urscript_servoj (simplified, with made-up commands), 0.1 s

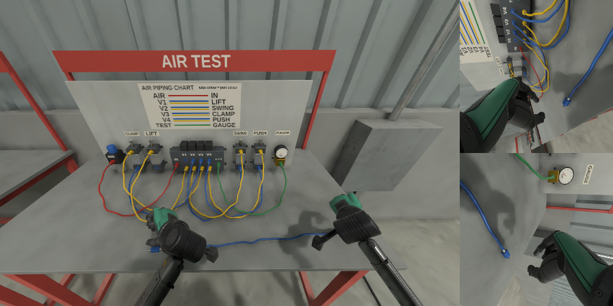R joints -8 29 -1 128 -19 -77 -8, 423 -405 943, 7 -77 -64, 100 9 0, 13, tips 15 27 124, 15 67 126, 7 44 75, -10 40 66, -21 39 59. L joints -1 13 -32 129 -51 -102 1, 367 228 942, -5 76 -65, -100 -6 0, 13, tips 15 -27 124, 15 -67 125, 7 -43 74, -10 -40 66, -21 -39 59. Torso joints 319. Base. Head 0 30. Camera 115 -3 1395, 84 0 -54, 0 -100 0
right: servoj([-0.1467, 0.5093, -0.0154, 2.2343, -0.3341, -1.3517, -0.1391])
right: rq_move(221)
right: set_thumb([0.015, 0.027, 0.124])
right: set_index([0.015, 0.067, 0.126])
right: set_middle([0.007, 0.044, 0.075])
right: set_ring([-0.010, 0.040, 0.066])
right: set_little([-0.021, 0.039, 0.059])
left: servoj([-0.0148, 0.2188, -0.5656, 2.2476, -0.8923, -1.7802, 0.0233])
left: rq_move(221)
left: set_thumb([0.015, -0.027, 0.124])
left: set_index([0.015, -0.067, 0.125])
left: set_middle([0.007, -0.043, 0.074])
left: set_ring([-0.010, -0.040, 0.066])
left: set_little([-0.021, -0.039, 0.059])
set_torso([0.319])
set_base([0.000, 0.000, 0.0000])
set_head([-0.0014, 0.5197])

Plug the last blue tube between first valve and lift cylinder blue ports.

right: servoj([-0.1421, 0.5074, -0.0228, 2.2358, -0.3411, -1.3581, -0.1395])
right: set_thumb([0.015, 0.028, 0.124])
right: set_index([0.015, 0.066, 0.126])
right: set_little([-0.021, 0.040, 0.059])
left: servoj([-0.0181, 0.2223, -0.5586, 2.2502, -0.8851, -1.7759, 0.0242])
left: rq_move(222)
left: set_thumb([0.016, -0.028, 0.124])
left: set_index([0.016, -0.067, 0.125])
left: set_little([-0.022, -0.039, 0.059])
set_base([0.000, -0.007, -0.0003])
set_head([0.0013, 0.5180])
